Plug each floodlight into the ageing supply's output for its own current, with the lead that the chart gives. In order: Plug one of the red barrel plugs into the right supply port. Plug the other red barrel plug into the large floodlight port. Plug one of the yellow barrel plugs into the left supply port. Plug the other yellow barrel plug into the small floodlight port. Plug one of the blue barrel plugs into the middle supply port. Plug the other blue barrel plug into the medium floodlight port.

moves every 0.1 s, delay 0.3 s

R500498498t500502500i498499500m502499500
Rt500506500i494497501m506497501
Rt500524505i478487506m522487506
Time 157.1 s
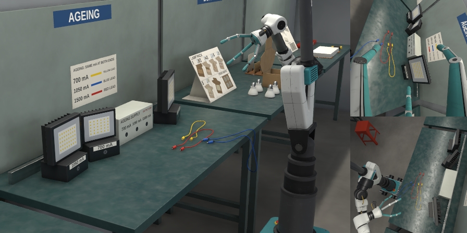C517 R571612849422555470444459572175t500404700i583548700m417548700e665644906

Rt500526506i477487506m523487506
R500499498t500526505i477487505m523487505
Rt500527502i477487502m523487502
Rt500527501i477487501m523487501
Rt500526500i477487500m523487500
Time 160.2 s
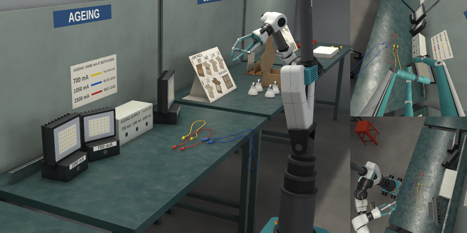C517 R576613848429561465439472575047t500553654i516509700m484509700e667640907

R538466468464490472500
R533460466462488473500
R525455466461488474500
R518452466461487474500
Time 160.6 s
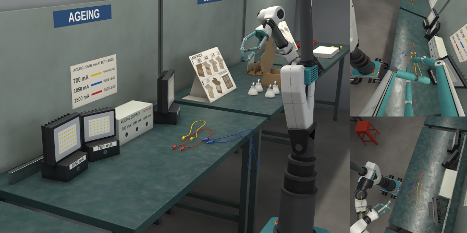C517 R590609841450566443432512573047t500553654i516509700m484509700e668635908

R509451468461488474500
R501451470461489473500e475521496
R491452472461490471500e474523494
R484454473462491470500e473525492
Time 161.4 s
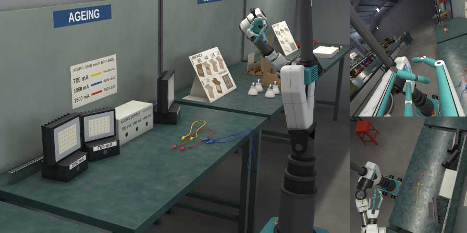C517 R601579820495514401453587514047t500553654i516509700m484509700e654642907

R444485472472498460500
R440493470475499458500
R436502469477500457500e486519489
R434510468479501456500
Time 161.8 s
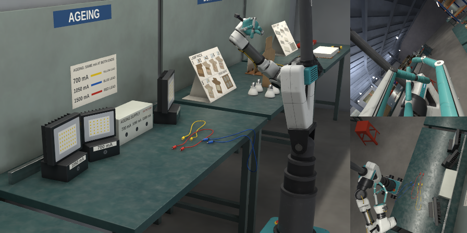C517 R590566813501479402489597480047t500553654i516509700m484509700e644649904

R432520467482502455500
R432527467484502454500
R433534468485503454500
R434540470486503454500
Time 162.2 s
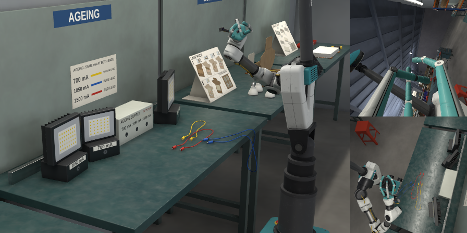C517 R570564804488458410531584456047t500553654i516509700m484509700e637655900

R436546473487504453500
R438549475488504453500
R441553479489505453500
R443555482490505453500
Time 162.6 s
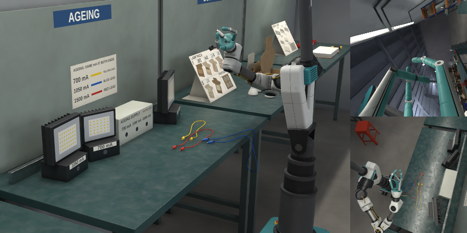C517 R547573795465454418564551443047t500553654i516509700m484509700e632658898

R446557486490506452500
R448558488491506452500
R452560491491507452500e479463506
R455560493492508453500
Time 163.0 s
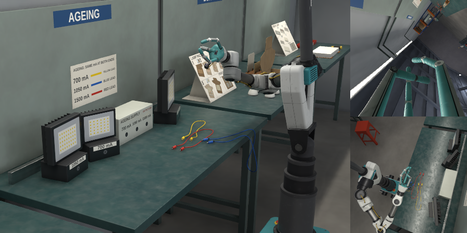C517 R527590789442467425577507437047t500553654i516509700m484509700e627654898

R460560494493509452500
R465559495494510452500
R471559495495510452500
R477558496495511452500
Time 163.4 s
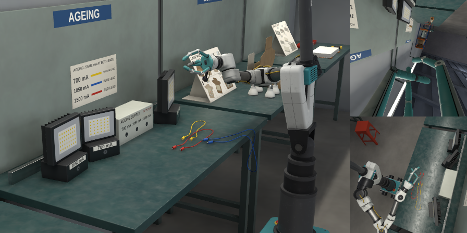C517 R510610786428493431566463434047t500553654i516509700m484509700e620645899

R485557495497511452500
R493556494498510452500
R503554491499508452500
R512554490500506452500
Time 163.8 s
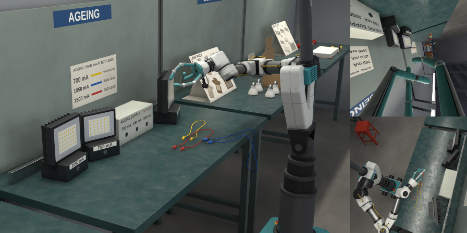C517 R499630786426526438532433434047t500553654i516509700m484509700e610631898

R520558490499501456500
R523565493498496462500
R519565495497494473500
R513561497498495484500
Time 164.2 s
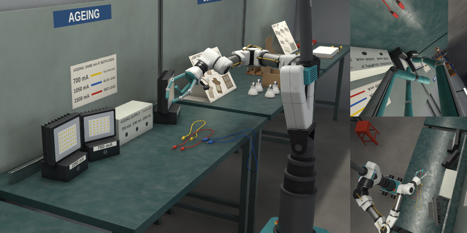C517 R499650784442558443490425434047t500553654i516509700m484509700e601616894

R507551497
R504541498
R501530498
R500521499e500509499
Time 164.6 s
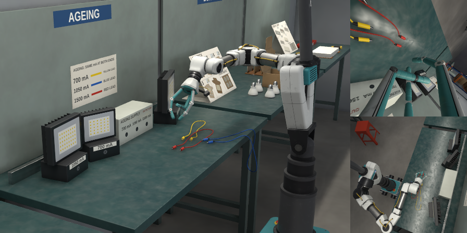C517 R506671783466572440468431435047t500553654i516509700m484509700e597617890

hold
R500505499
hold
R501500498
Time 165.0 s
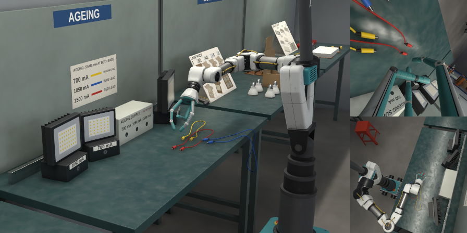C517 R507682783469573439467432435047t500553654i516509700m484509700e596623890

hold
hold
hold
hold
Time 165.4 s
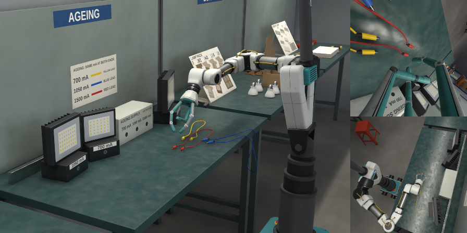C517 R507684783469573440467432435047t500553654i516509700m484509700e596623890

R501500499
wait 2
R500506497
R498513495
R497522492500500499500
R496527490
R496529490
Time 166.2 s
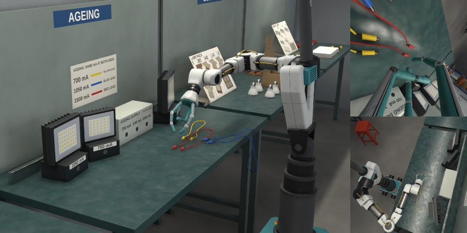C517 R507684783469573440467432435047t500553654i516509700m484509700e596623890

R496528492
R498525493
R498520495
R499514497
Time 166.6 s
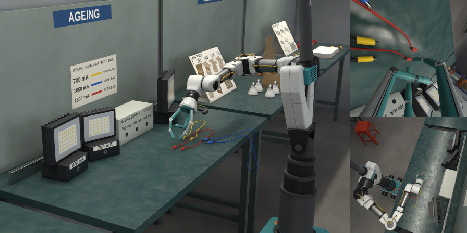C517 R506693780469573439466432435047t500553654i516509700m484509700e594627887

R500508498
R500504498
hold
hold
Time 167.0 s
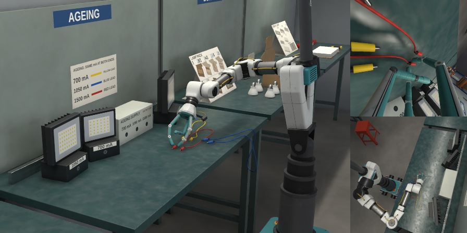C517 R505699779469573439466432435047t500553654i516509700m484509700e593632886

hold
hold
Ri484491496m516491496
hold
Ri486492496m514492496
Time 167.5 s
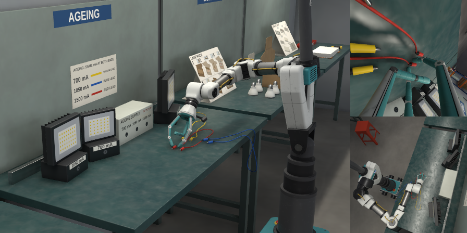C517 R505700779469573439466432435047t500553654i516509700m484509700e593633885

Ri483491494m517491494
Ri482491493m519491493
Ri480491491m520491491
Ri478492490m522492490
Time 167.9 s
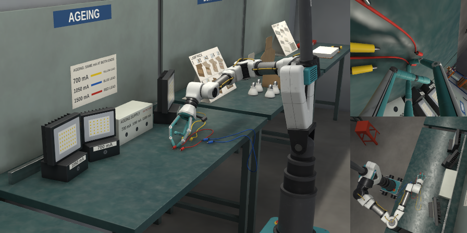C517 R505699779469573439466432435035t500553654i508504699m492504699e593633885

Ri477494490m523493490
Ri476495490m524495490
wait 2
R501493500
R501482500500500500500e500486503
R499467504e501479505
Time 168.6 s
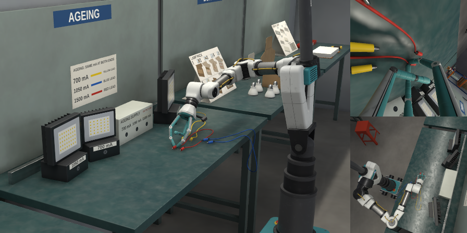C517 R505699778469573439467432435034t500553654i508503699m492503699e593633885

R497456508e503474507
R495454511e504475507
R495458512e504477506
R496465510
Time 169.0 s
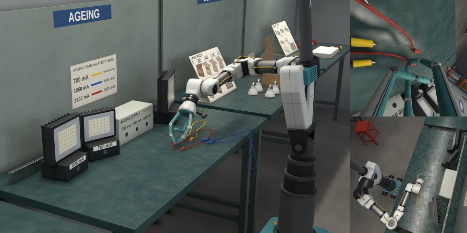C517 R505694779469573439467432435034t500553654i508502699m492502699e593630886

R497472508
R498481504
R499490502
hold
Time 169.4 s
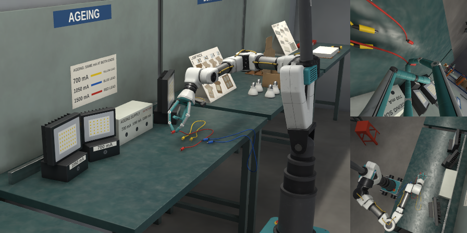C517 R503681783469573439467432435034t500553654i508502699m492502699e594622888

hold
hold
R500499501500504500500
R499500503500508500500
R499501506500513500500
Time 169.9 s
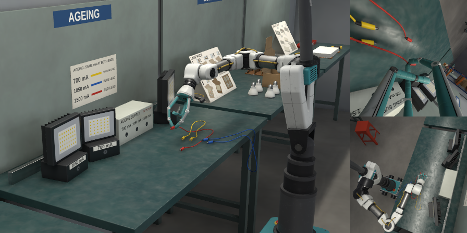C517 R503678784469573439467432435034t500553654i508502699m492502699e595620889

R498501509500516500500
R498502511500520500500
R497502512500523500500
R497502513500525500500e508511505
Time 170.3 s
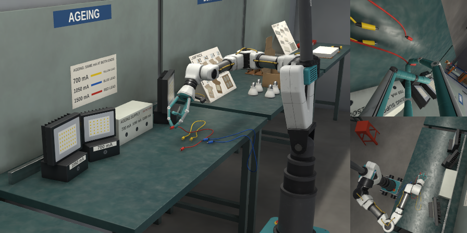C517 R502678785466573440464432437034t500553654i508502699m492502699e596620889

R496502513500525500500
R495501513500525501500
R495502513500526501500
R495502513500526501500
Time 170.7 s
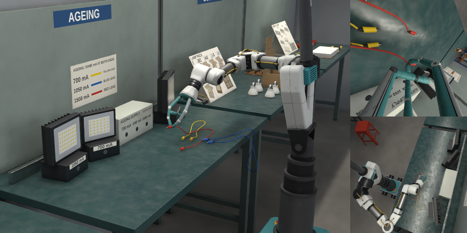C517 R500679790453573451449432447034t500553654i508502699m492502699e598622891

R495501513500526500500
R495501512500526500500
R495502513500526500500e491513490
R495502513500526501500e489511489
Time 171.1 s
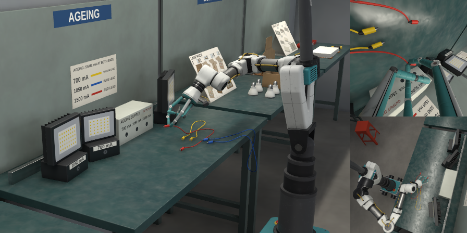C517 R498680796442573465437432463034t500553654i508502699m492502699e599628891

R494502513501526501500
R494502513501526501500
R493502513501526500500
R493501513500526500500
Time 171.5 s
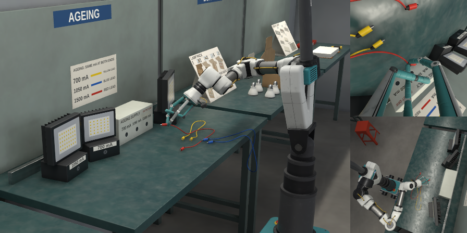C517 R496681801434573482429432482034t500553654i508502699m492502699e596632888

R493501512500526500500
R493502512500526500500
R493502512501526500500e481505478
R492503513501525500500e481504477
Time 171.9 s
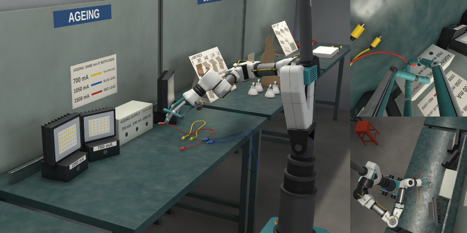C517 R494682807432573501427432501034t500553654i508502699m492502699e591635883

R490504513501524500500e482503478
R486508514501520500500
R482512515501514500500
R480514514500509500500
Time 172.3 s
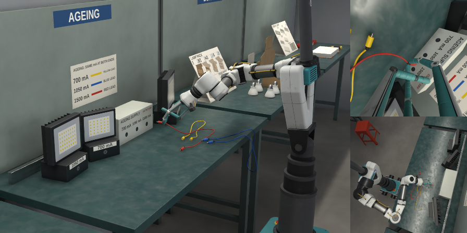C517 R491683812435573519430432521034t500553654i508502699m492502699e585637876

R481515512
R485513509
R489509506
R493505503501500501500
